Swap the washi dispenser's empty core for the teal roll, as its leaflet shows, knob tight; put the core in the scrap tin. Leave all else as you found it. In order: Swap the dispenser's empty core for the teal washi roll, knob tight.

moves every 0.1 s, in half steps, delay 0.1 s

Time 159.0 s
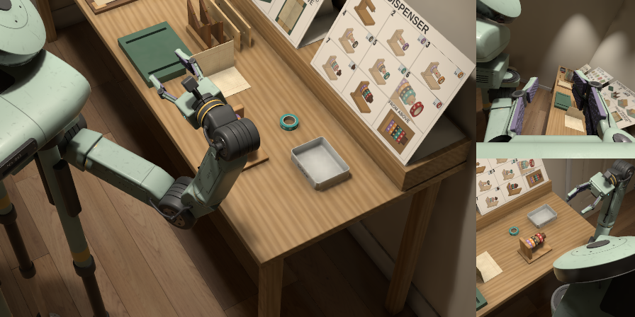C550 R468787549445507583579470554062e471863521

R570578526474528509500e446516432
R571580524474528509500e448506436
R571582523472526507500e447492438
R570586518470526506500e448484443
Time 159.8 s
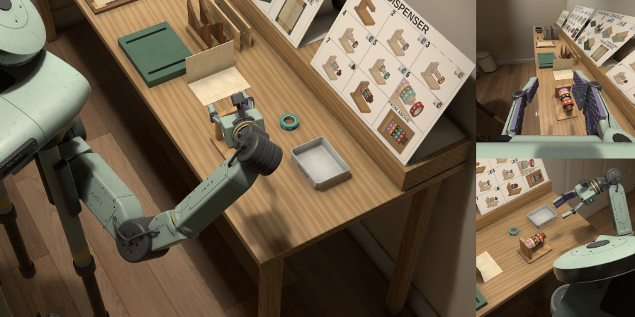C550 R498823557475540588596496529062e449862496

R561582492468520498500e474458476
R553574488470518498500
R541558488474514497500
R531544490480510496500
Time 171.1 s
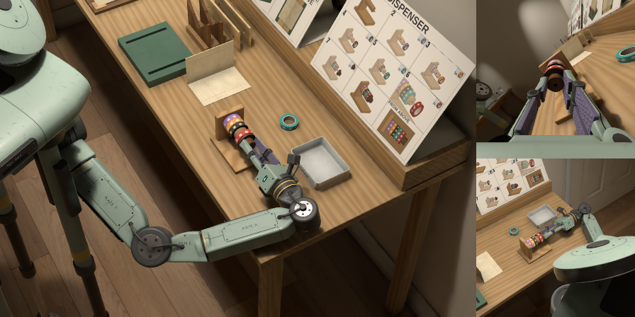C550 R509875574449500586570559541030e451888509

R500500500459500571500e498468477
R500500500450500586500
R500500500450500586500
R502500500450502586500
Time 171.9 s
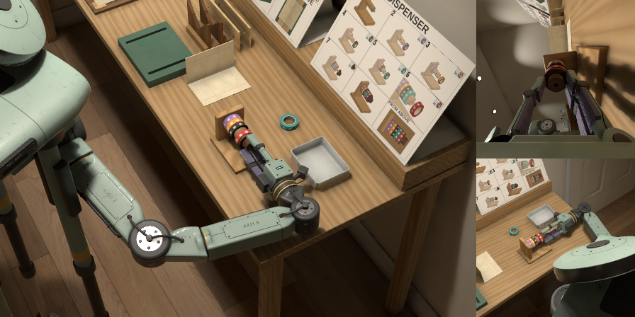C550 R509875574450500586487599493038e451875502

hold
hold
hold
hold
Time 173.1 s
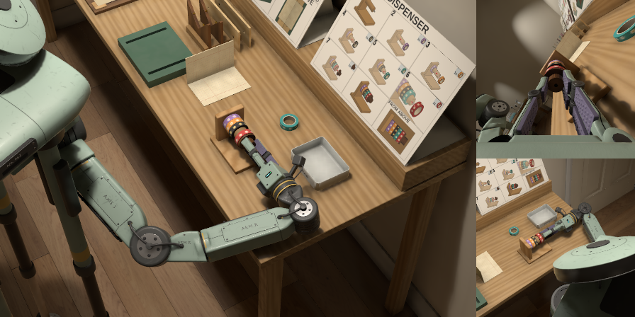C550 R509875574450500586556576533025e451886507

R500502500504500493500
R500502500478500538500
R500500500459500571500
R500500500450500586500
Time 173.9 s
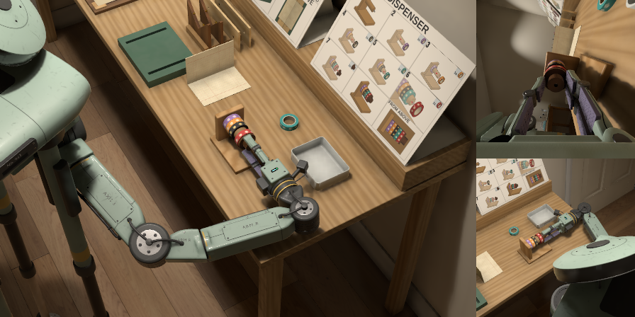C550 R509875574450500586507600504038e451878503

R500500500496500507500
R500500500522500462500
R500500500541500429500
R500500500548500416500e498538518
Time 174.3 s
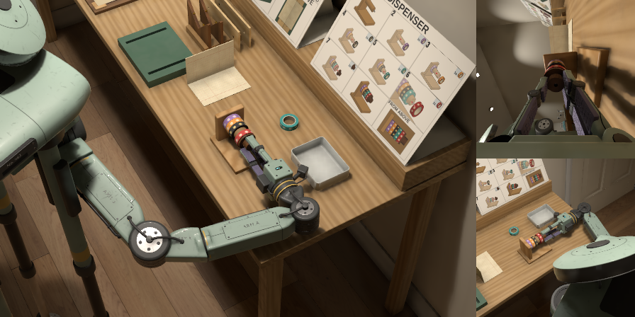C550 R509875574450500586498600499026e451878503

R500500500550500414500
R500502500550500414490
R500502500546500422511
R500502500527500457500
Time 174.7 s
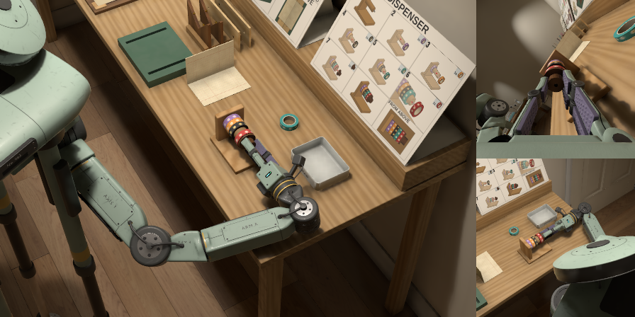C550 R509875574450500586557575533026e451886507

R500500500505500495500
R500498500478500536500e499480485
R500500500459500569500
R500500500452500584500
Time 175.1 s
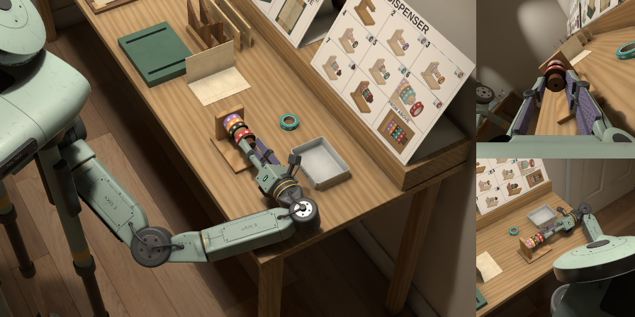C550 R509875574449500586562569536037e451887508

R500500500452500586500
R500498500450500588500e501452476
R500498500453500580481
R500500500472500547500
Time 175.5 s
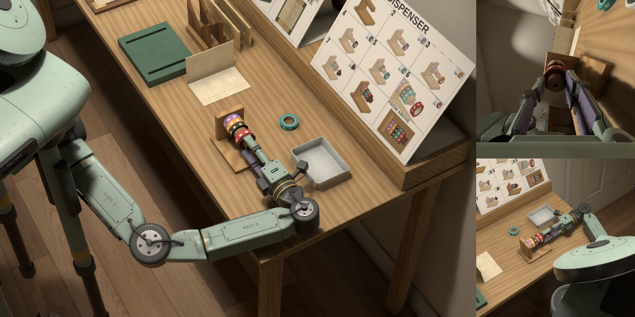C550 R509875574449500586507600505037e451879503

R502502500497500505500
R500502500522500462500
R500500500541500429500
R500500500550500414500
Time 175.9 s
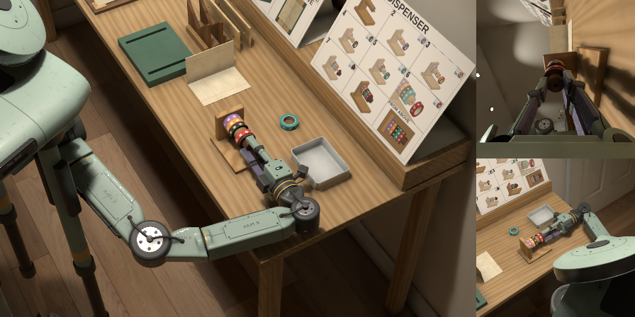C550 R509875574449500586498600499026e451877503

R500500500550500414500
R500500500550500414490e498534520
R500500500546500422512
R500500500528500453500
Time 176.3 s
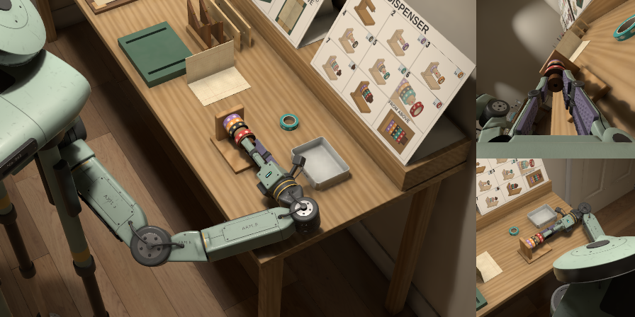C550 R509875574449500586556576533025e451886507

R500500500503500495500
R500500500478500538500
R500500500461500570500
R500498498452500584500
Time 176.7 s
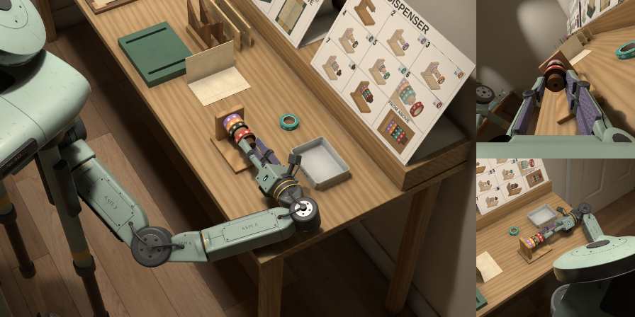C550 R509875574449500586562569537038e451887508

R500498500450500588500e497454473
R500500500450500588500
R500502500454500578481
R500500500472500547500
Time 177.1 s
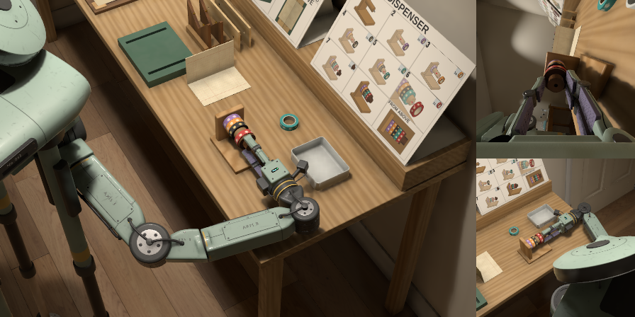C550 R509875574449499586507600505038e451879503

R500500500497500505500
R500500500522500462500
R500500500539500430500
R500500500548500416500
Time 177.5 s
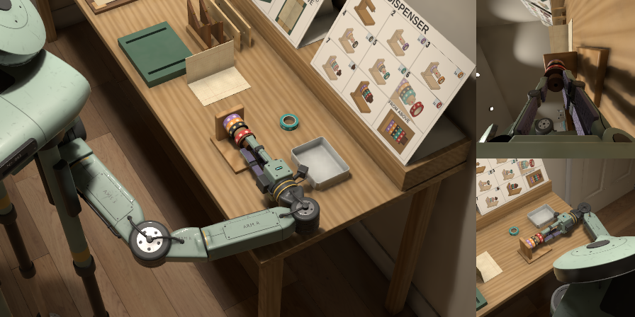C550 R509875574449500586498600499026e451878503

R500500500550500414500
R500500500550500414490e498536520
R500500500549500418512
R500500500528500453500
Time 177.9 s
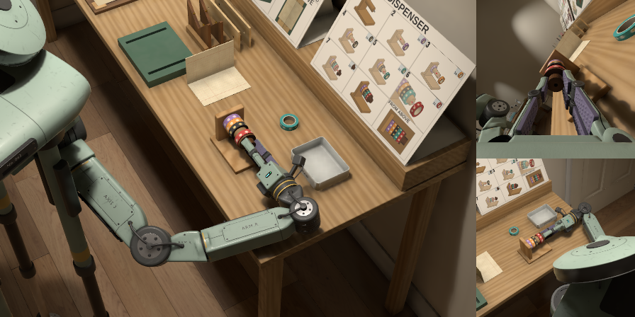C550 R509875574449501586556576532025e451886507

R500500500505500495500
R500500500478500538500
R500500500459500571500
R500498500452500584500e499460475
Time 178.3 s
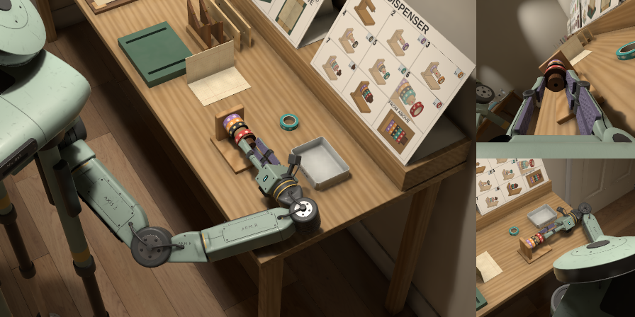C550 R509875574449500586563569537038e451887508

R500500500450500588500
R502500500450500586500
R502500500454500578481
R500500500472500549500
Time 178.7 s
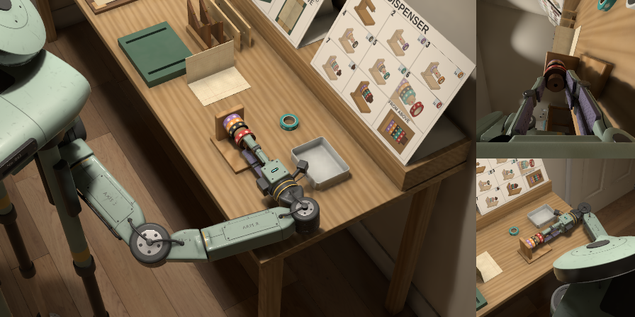C550 R509875574449500586508600505038e451879503

R500500500496502507500
R500500500522500462500
R500500500541500429500e498528512
R500502500548500414500
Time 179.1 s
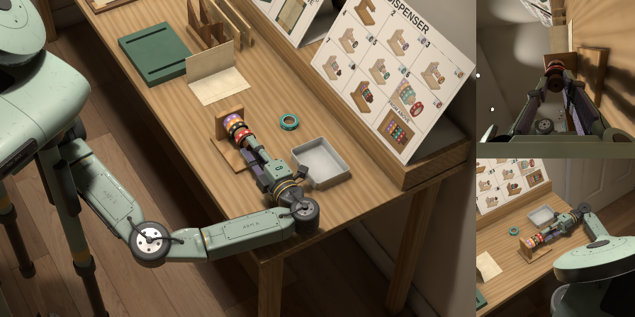C550 R509875574450500586498600499026e451878503

R500502500550500412500
R500502500550500412490
R500502500546500422511
R500502500528500455500
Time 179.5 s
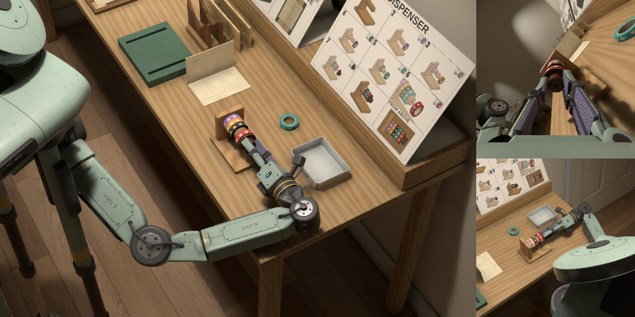C550 R509875574450500586557576533025e451886507

R500500500506500493500
R500498500478500538500
R500500500459500571500e498466477
R500500498450500584500
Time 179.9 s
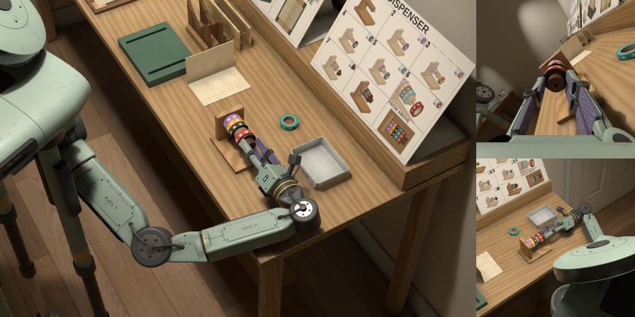C550 R509875574449500586563569537037e451888508

R500500498450500586500
R500500500450500588500
R500500500453500580481
R500500500472500545500
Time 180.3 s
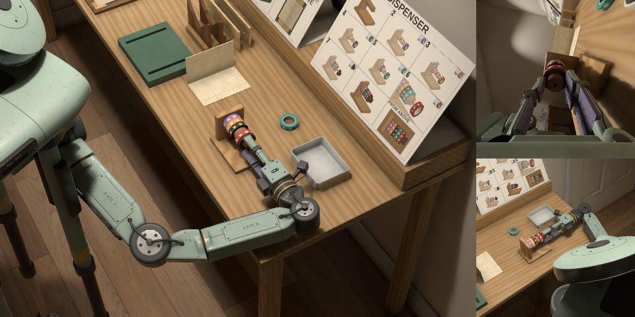C550 R509875574449500586506600504037e451879503

R502500500494502511500
hold
hold
R500502500520500463500
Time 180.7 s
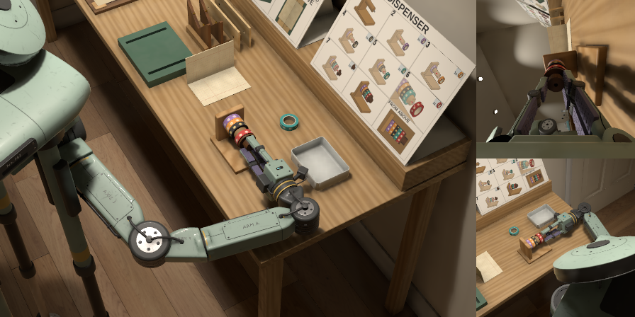C550 R509875574450500587487599493026e451877502

R500502500541500427500e501532515
R500502500550500412500
R500500500550500412490
R500500500551500410500
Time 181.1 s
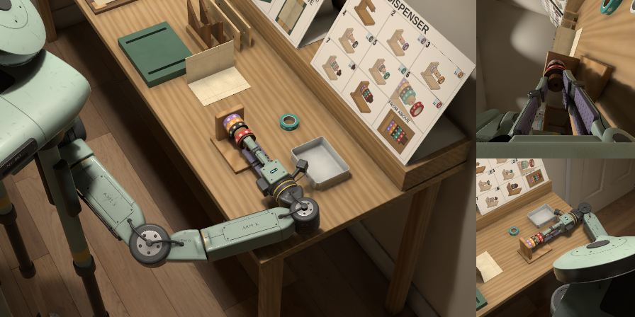C550 R509875574450500586528595516026e451882504

R500500500547500418511
R500500500528500455500
R500500500506500493500
R500500500478500538500e499480485
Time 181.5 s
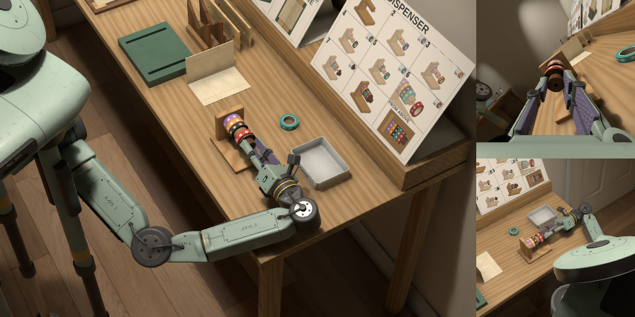C550 R509875574449500586570559541030e451889509

R500500500459500571500
R500500500452500584500
R502500500450500586500
R502500500450500588500e500454478
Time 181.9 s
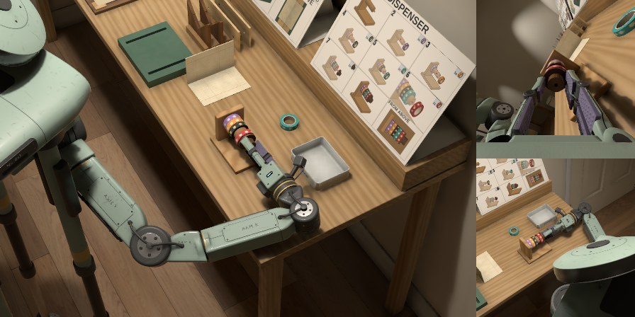C550 R509875574449500586538590523037e451884506

R500500500453500580482
R500500500472500547500
R500500500495500505500
R500500500522500462500
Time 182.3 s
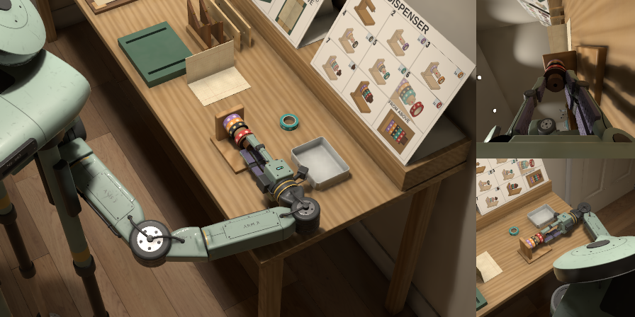C550 R509875574449500586487599492033e452876502

R500500500541500431500
R500500500547500418500
R498500500550500414500
R498502500550500412490e498536520
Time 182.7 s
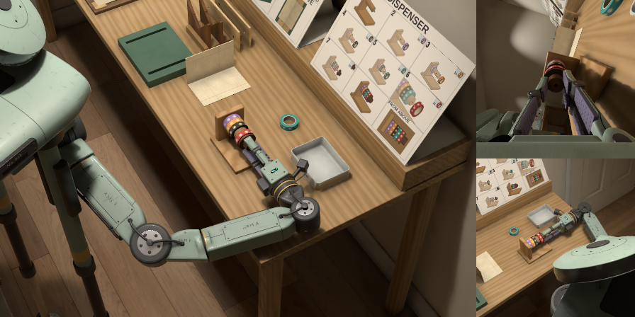C550 R509875574449500586528594516026e451882505

R498502500547500420512
R500502500528500453500
R500500500506500493500
R500498500478500538500
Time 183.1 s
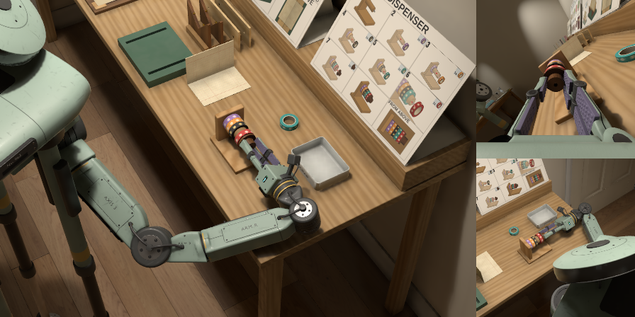C550 R509875574450500586570559541033e451889509

R500500500459500571500
R500500500452500584500e499462475
R500500500450500588500
R500498500450500588500
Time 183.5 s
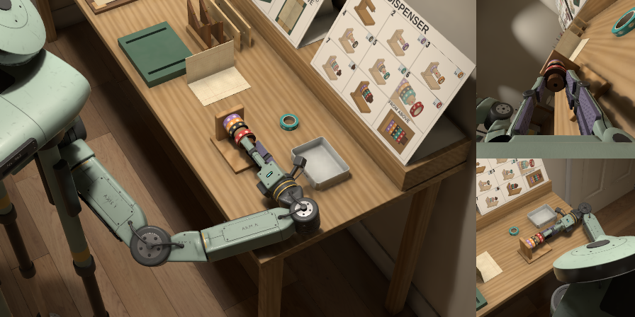C550 R509875574450500586538590522038e451884506

R500500500454500578481
R500500500472500545500
R502500500497500505500
R500500500522500462500
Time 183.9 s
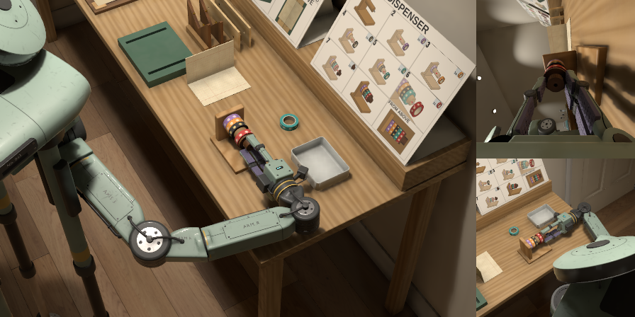C550 R509875574449500586487599492032e451876502

R500500500541500429500e498530512
R500500500550500414500
R500500500550500412500
R500500500550500414490
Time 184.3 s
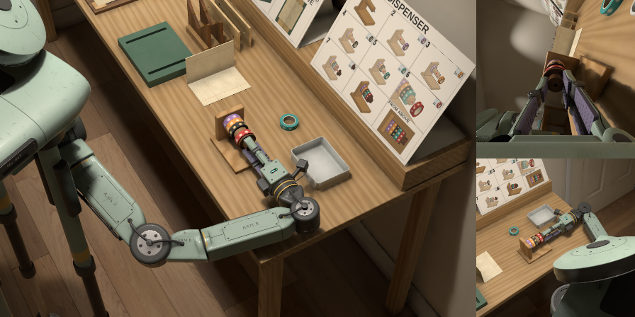C550 R509875574449500586529594517026e451882505

R500500500547500420512
R500500500528500455500
R500500500505500495500
R500500500480500539500e499480485
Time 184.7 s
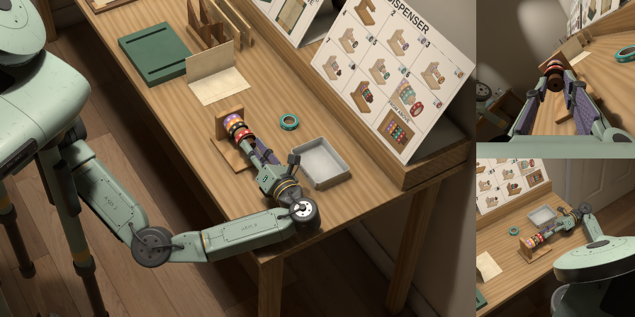C550 R509875574450500586570559540032e451889509

R500500500459500569500
R500498498452500584500
R500500500450500588500
R500500500450500586500
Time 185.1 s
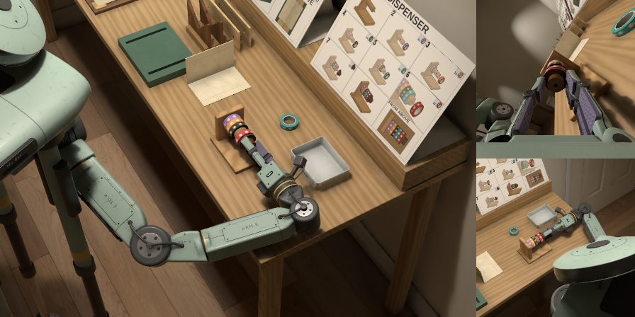C550 R509875574450500586538590522038e451883505

R500500500453500582481
R500500500474500546500
R500500500497500505500
R500500500522500462500e499514506
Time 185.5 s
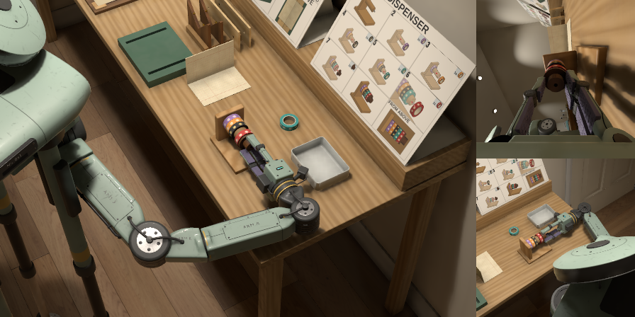C550 R509875574450500586487599493034e451877502

R500500500539500430500
R500500500548500414500
R500500500550500412500
R500500500550500414490
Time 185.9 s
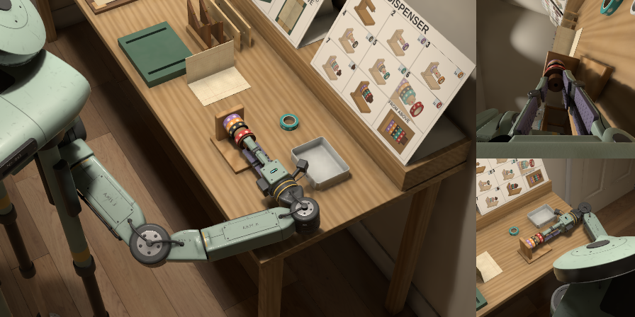C550 R509875574449500586529594517026e451882505

R500500500547500420512e500532520
R500500500528500455500
R500500500505500495500
R500500500480500537500
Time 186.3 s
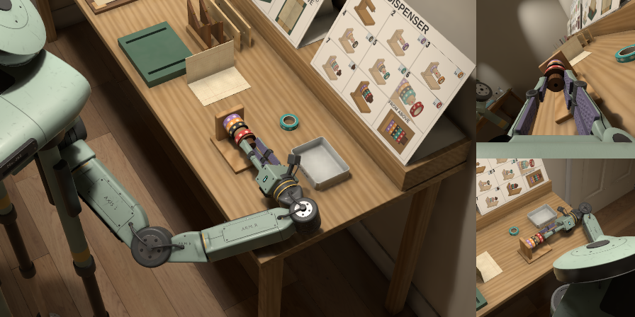C550 R509875574450500586570559541034e451889509

R500500500459500569500
R500500500450500586500e499460475
R500500500450500588500
R500500500450500588500
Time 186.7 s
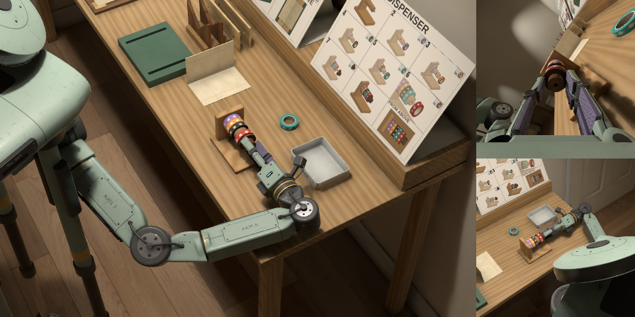C550 R509875574449500586538590522038e451884506

R502500500455500579481
R500500500472500547500
R500500500494500507500
R500500500522500462500
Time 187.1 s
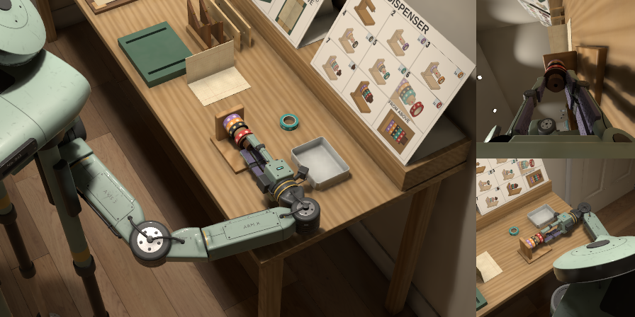C550 R509875574449500586487599493034e452877502

R500500500541500431500e498530512
R500502500550500416500
R500502500550500414500
R500502500550500412500
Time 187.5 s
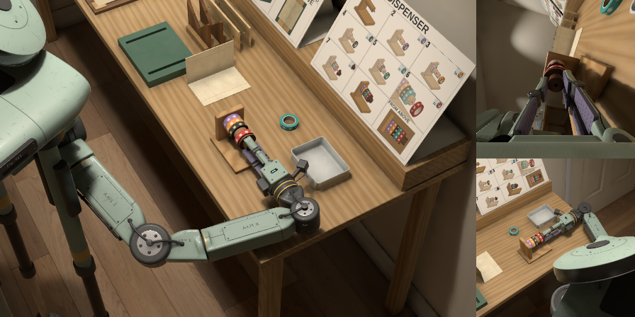C550 R509875574449500586528595517026e451882505

R500502500547500420512
R500502500528500453500
R500500500503502495500
R500498500478500538500e497480485
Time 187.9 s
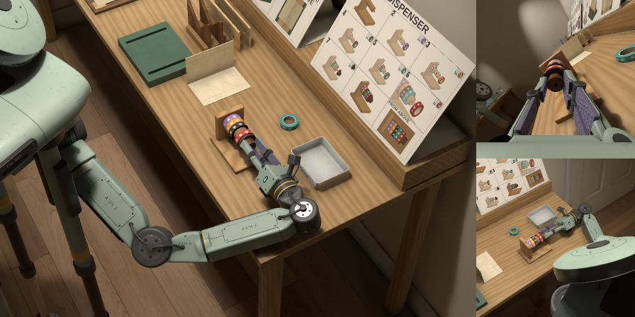C550 R509875574449500586570559541032e452889509

R500498500459500571500
R500500500452500586500
R500500500450500588500
R500500500450500586500e502454478
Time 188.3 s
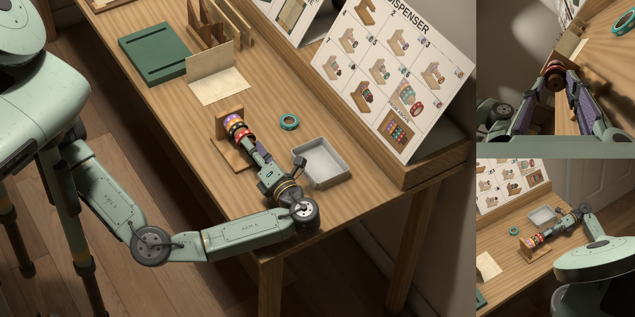C550 R509875574450500586538590522038e451884506

R502498498455500579481
R500500500474500546500
R500502500492500511500
R500500500
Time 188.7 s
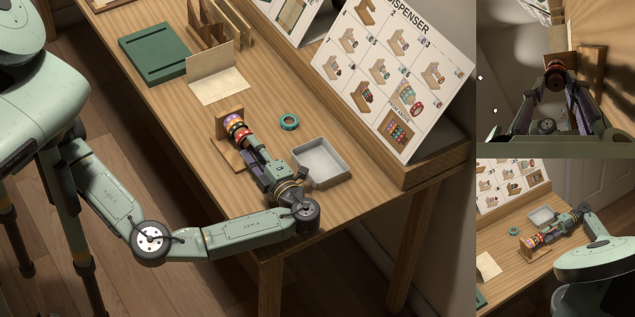C550 R509875574449500586486599493034e452876502

hold
hold
hold
hold
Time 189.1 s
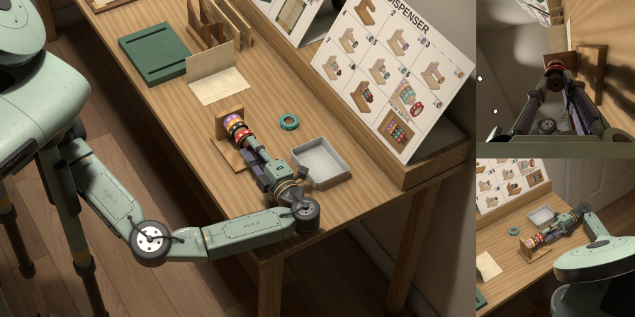C550 R509875574449500586488599493026e452876502

R500502500522500464490
R500502500541500429500
R500502500550500412500
R500502500550500412500
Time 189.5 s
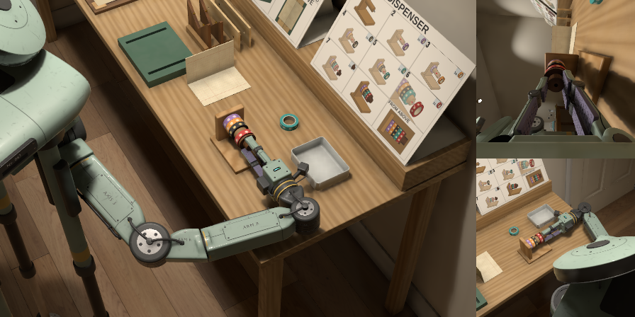C550 R509875574449500586512599507025e451880504

R500502500550500414500e500534520
R500502500547500420512
R500502500528500453500
R500500500505500495500
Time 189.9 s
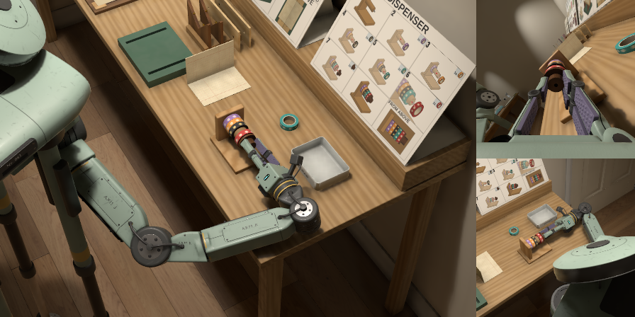C550 R509875574450500586566564539026e451888508

R500498500478500538500
R500498500459500569500
R500500500452500584500
R500500500450500588500e501458476
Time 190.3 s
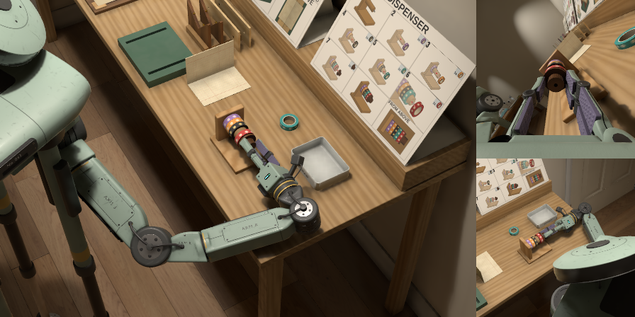C550 R509875574449500586552580530038e451886507

R500500500450500586500
R502500498453500580481
R500500500472500547500
R500500500497500505500
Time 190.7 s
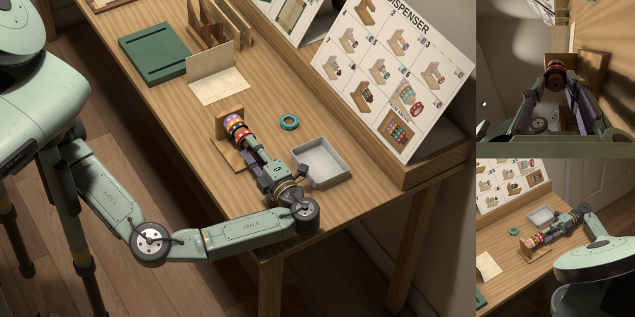C550 R509875574449500586493600496037e452878503

R500500500522500462500
R500500500541500431500
R500500500550500416500e498536518
R500500500550500414500
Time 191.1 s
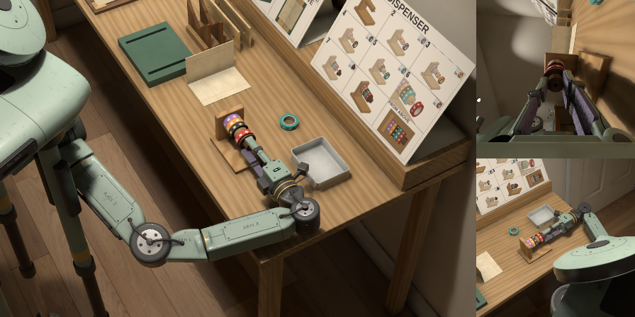C550 R509875574449500586513599508026e451881504

R500500500550500412490
R500500500547500420512
R500500500528500453500
R500500500506500493500
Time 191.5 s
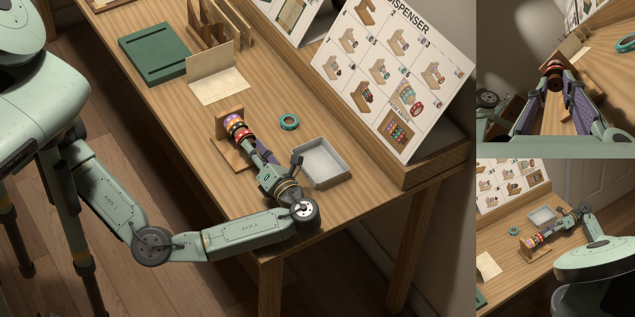C550 R509875574449500586566565538026e451888509

R500500500480500539500
R500500500459500569500e498468477
R500500500450500584500
R500498500450500588500
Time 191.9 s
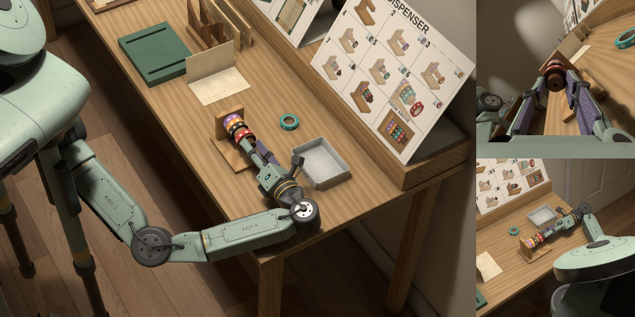C550 R509875574449500586552580530038e451886507

R500500500452500586500
R500500500453500580481
R500500500472500545500
R500500500496500507500
